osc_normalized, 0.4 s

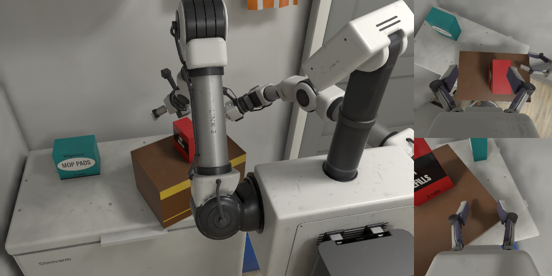R 722 133 233, 16 82 -55, 98 -20 0, 59. L 583 300 404, 62 25 -74, 37 -93 0, 96. Camera -411 368 1116, 75 -15 -64, -19 -98 0

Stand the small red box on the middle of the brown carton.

[-0.033, -0.115, 0.272, 0.005, 0.005, -0.004, -1.00, -0.019, 0.039, 0.039, 0.000, 0.000, 0.001, -1.00]
